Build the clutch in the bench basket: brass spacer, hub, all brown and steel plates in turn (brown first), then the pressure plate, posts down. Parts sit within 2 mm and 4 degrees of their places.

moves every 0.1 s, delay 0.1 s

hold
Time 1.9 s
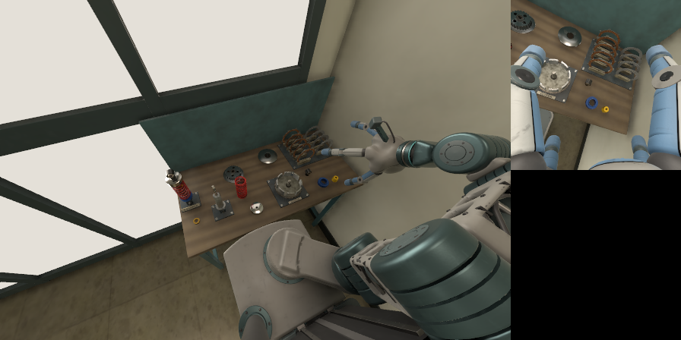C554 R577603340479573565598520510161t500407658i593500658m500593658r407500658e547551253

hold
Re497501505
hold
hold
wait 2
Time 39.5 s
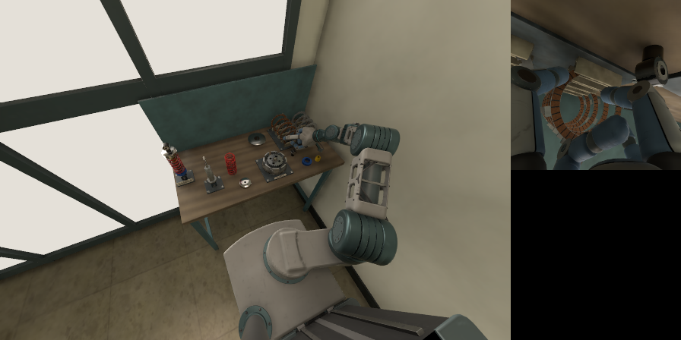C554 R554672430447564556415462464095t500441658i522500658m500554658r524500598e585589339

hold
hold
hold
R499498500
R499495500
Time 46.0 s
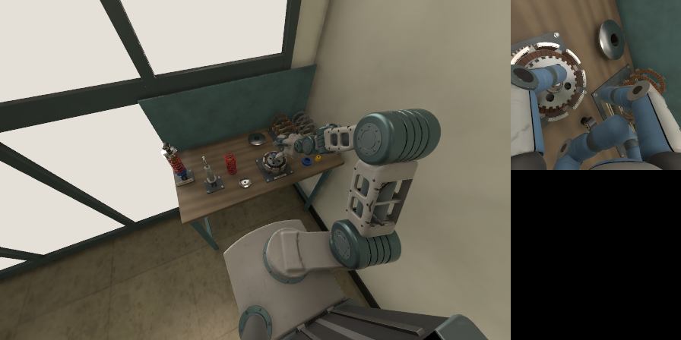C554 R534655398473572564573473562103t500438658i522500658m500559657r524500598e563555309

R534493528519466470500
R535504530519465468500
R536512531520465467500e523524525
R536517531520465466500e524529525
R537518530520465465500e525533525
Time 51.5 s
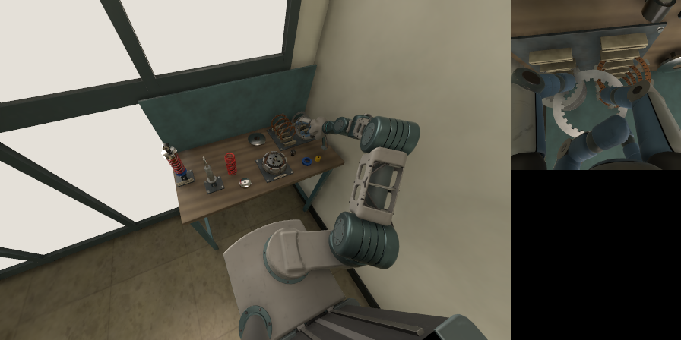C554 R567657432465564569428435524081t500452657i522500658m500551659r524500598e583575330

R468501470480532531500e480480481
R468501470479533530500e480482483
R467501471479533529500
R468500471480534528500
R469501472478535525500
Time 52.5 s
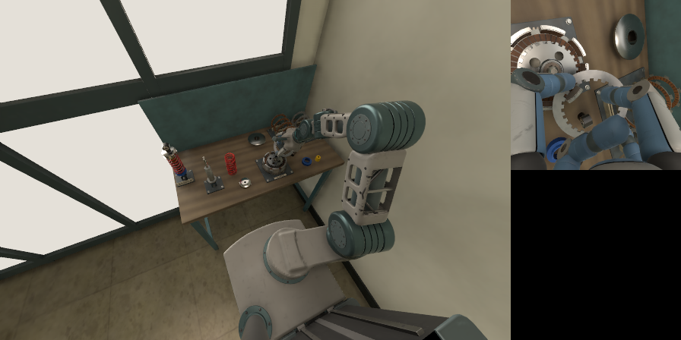C554 R534657401478586546566478572081t500452657i522500658m500551659r524500598e560556317

R480505486478528501500
R486507490484520500500e487508516
R492508494491511500500
R497507497496505500500
hold
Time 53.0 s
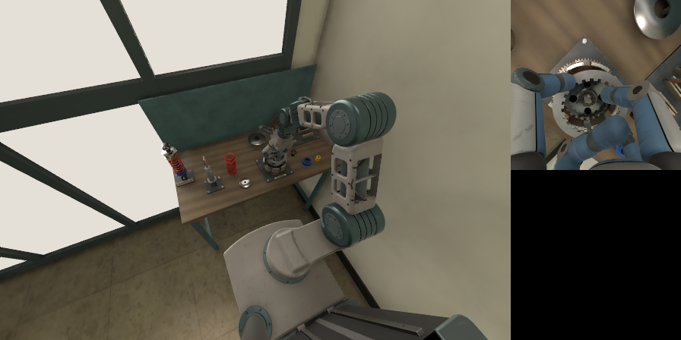C554 R525661393490597520592501540081t500452657i522500658m500551659r524500598e552557324

R499502500
hold
R500500500
hold
R500501500
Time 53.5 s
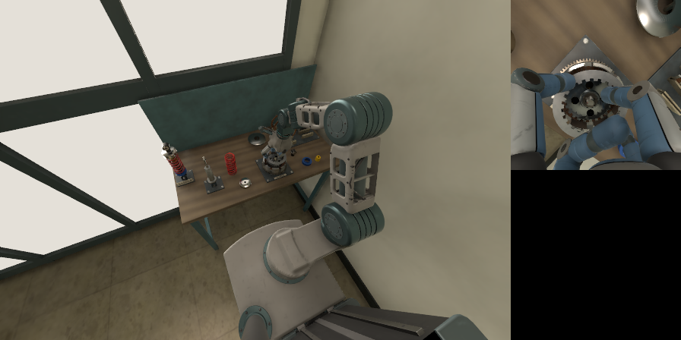C554 R525662393490598520592501539081t500452657i522500658m500551659r524500598e552557325

R500504500501500499500
R499508500502500499500
R499511499503500499500
R499512498
R500510499502500500500
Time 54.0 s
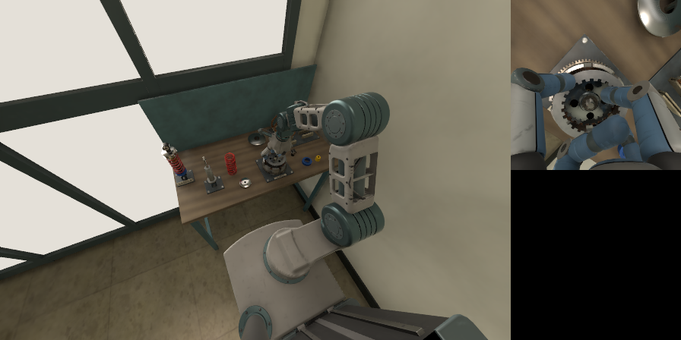C554 R525664393491597521592500539081t500452657i522500658m500551659r524500598e551558325

R499507500
R500505500
hold
R499501500
R499501499
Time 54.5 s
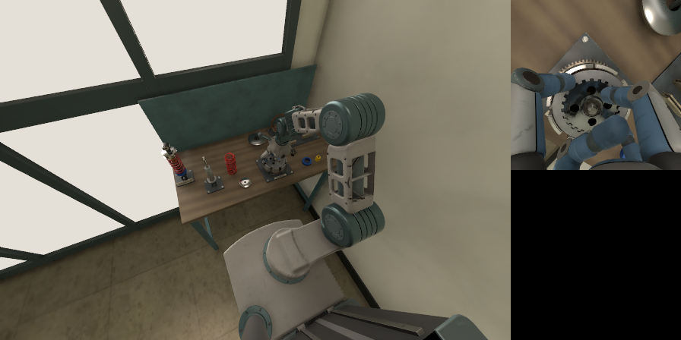C554 R524669393491597524592499539081t500452657i522500658m500551659r524500598e550559326

R500501499
R501501500
R501500501
R500500501
R499500500499500499500
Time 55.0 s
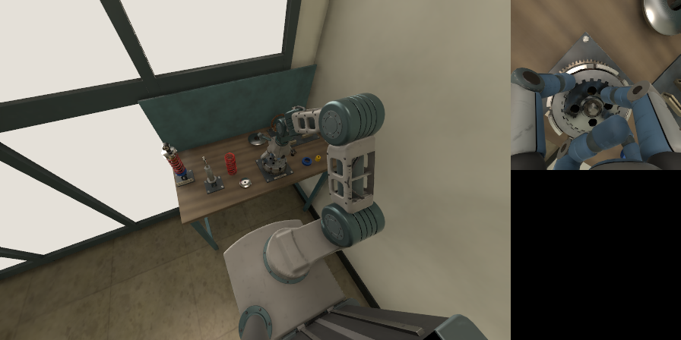C554 R524669393491597524592499539081t500452657i522500658m500551659r524500598e550559326

hold
R500501500
R501501500499500500500
hold
R500500501498499499500
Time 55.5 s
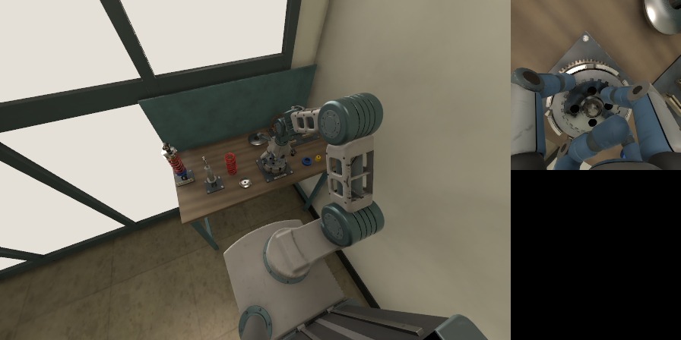C554 R524669393492597522592498539081t500452657i522500658m500551659r524500598e550559327

R500500501498500499500
hold
R500500500
hold
hold
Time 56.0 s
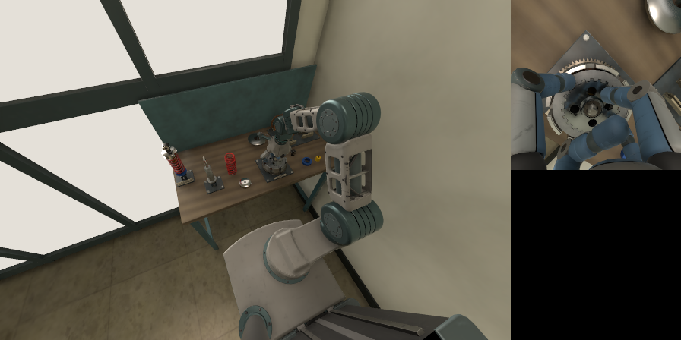C554 R524669393493598520592498539081t500452657i522500658m500551659r524500598e549560328

Rt500498502m500505498
Rt500497502
Rt500496502m500505498
Rt500495501m500505498
Rt500495500m500506499
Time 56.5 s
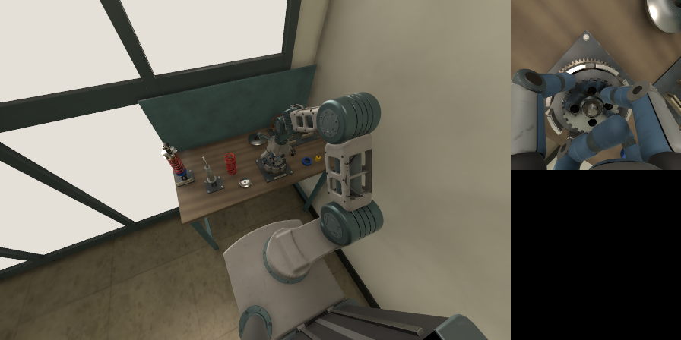C554 R524669393493598520592498539083t500451658i522500658m500553657r524500598e549560328

Rt500495499
hold
hold
hold
Rt500494500m500503500
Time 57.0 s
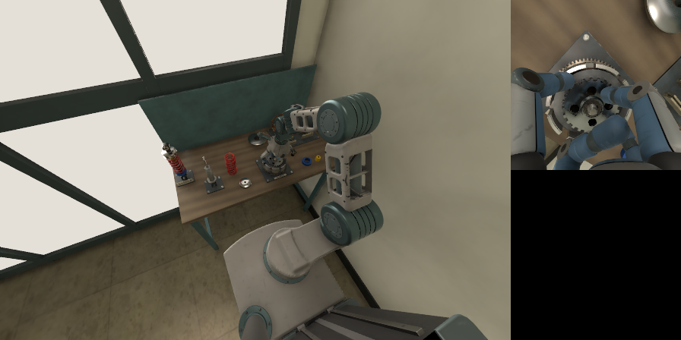C554 R524669393493598520592498539085t500450657i522500658m500554656r524500598e549560328

Rt500490500m500505500
Rt500487500m500507500
Rt500484500m500509500
Rt500482500m500506500
Rt500483500m500499500
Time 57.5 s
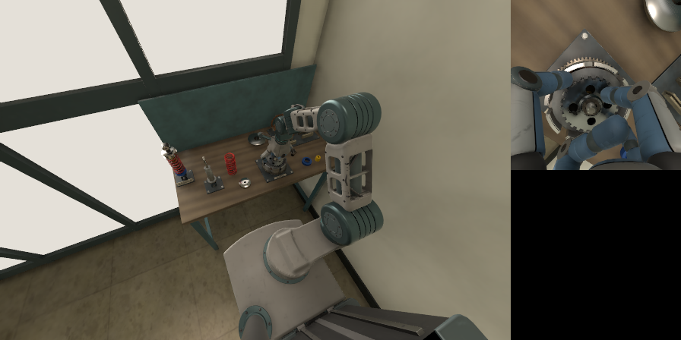C554 R525669393493598520592498539094t500447657i522500658m500559656r524500598e549560328

Rm500496500
Rm500495500
Rt500488501
R493501498t500489501
Rt500491502
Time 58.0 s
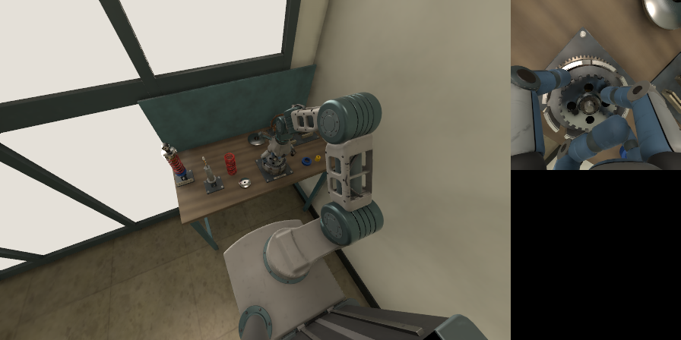C554 R526669394494598521592498538094t500444657i522500658m500557656r524500598e549560328

R494501498t500492501
Rt500492501
R496500499t500491500
R496497499t500490499
R497492500502496500500t500489498
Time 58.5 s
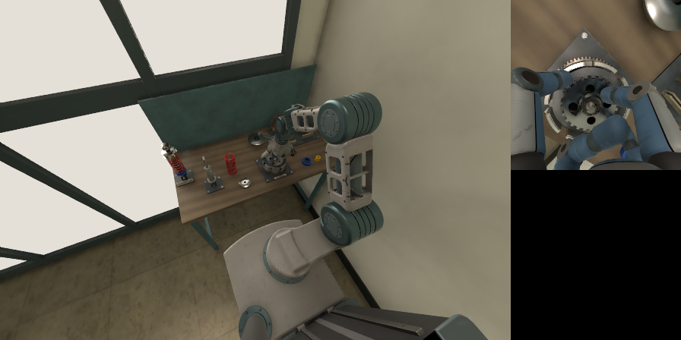C554 R525669393493598520592498539091t500447658i522500658m500556656r524500598e549559328

R499486503506490499500t500489498
R506481507512483497500t500502500m500500501
R510479509518474496500t500508501m500501501
R512480512524467492500t500509501
R514481514528463487500m500501501
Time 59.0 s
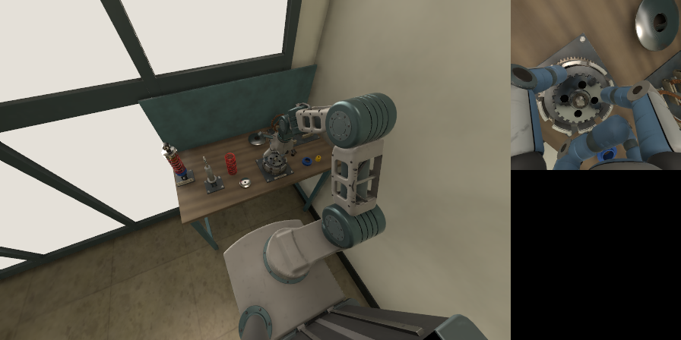C554 R526663395491595531583490555100t500438657i522500658m500556656r524500598e553556321

R514484516528461482500t500503500
R514490517526462477500
R513497519522463473500
R513503520518463468500e502509509
R514506521516463465500e503511512
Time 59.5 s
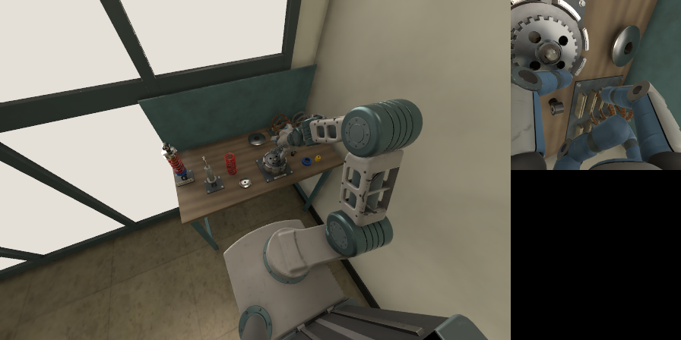C554 R533654405484576562523441578093t500446657i522500658m500558657r524500598e558555315

R515509520514464464500
R515510521512465463500
R514510522512466461500
R514510521513467460500
R514510521513467460500
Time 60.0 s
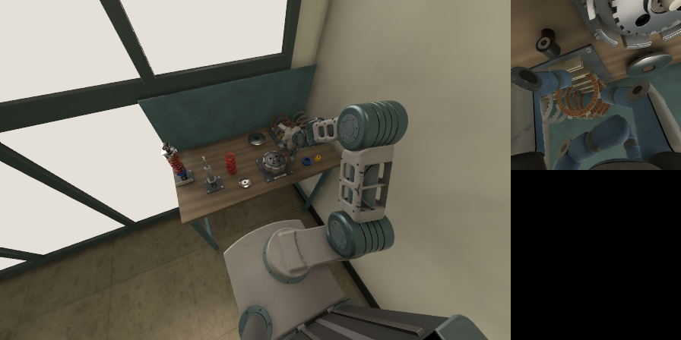C554 R541658417486568572429442541093t500446657i522500658m500558657r524500598e559560323

R514510521512468460500
R514511520512469459500e504517515
R513511519511472460500e503518512
R512509516510475464500
R510507513508481472500
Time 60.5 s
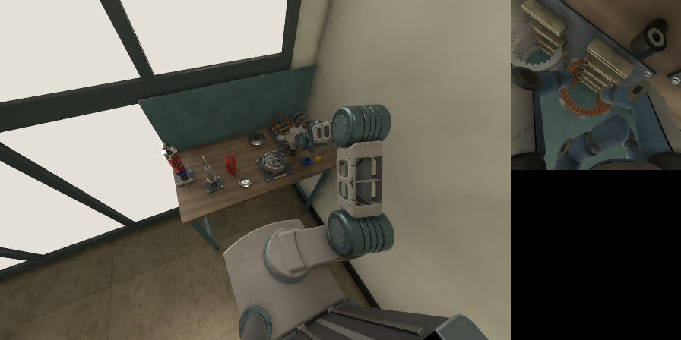C554 R548664428489561579402506482093t500446657i522500658m500558657r524500598e561568332

R507505509506487481500
R503503505503493489500
R501501502501498495500
hold
hold
